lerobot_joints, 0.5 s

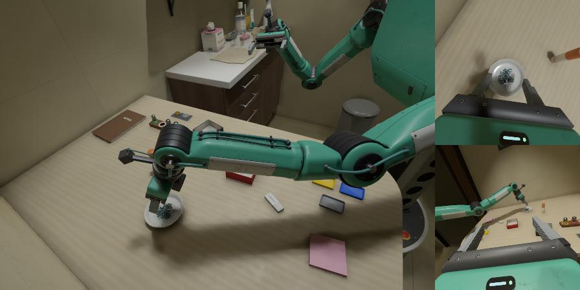R joints 20 29 7 123 -84 70 -26, 528 -197 261, 38 92 -7, 92 -38 -8, 110. L joints 70 13 -21 38 30 -78 170, 902 304 88, 44 -9 -90, -21 -98 0, 69. Torso joints 559. Camera 703 629 543, 5 -74 -67, -99 3 -11
{"right_j1.pos": 20.1, "right_j2.pos": 28.9, "right_j3.pos": 6.8, "right_j4.pos": 123.5, "right_j5.pos": -83.6, "right_j6.pos": 70.2, "right_j7.pos": -26.3, "right_grip.pos": 100, "left_j1.pos": 69.9, "left_j2.pos": 12.8, "left_j3.pos": -21.5, "left_j4.pos": 37.8, "left_j5.pos": 29.5, "left_j6.pos": -78.4, "left_j7.pos": 170.5, "left_grip.pos": 63, "t1.pos": 559.0}

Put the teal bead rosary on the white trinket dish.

{"right_j1.pos": 20.1, "right_j2.pos": 28.9, "right_j3.pos": 6.7, "right_j4.pos": 123.5, "right_j5.pos": -83.6, "right_j6.pos": 70.2, "right_j7.pos": -26.4, "right_grip.pos": 100, "left_j1.pos": 69.3, "left_j2.pos": 16.8, "left_j3.pos": -21.7, "left_j4.pos": 50.7, "left_j5.pos": 32.7, "left_j6.pos": -90.5, "left_j7.pos": 172.0, "left_grip.pos": 100, "t1.pos": 559.4}
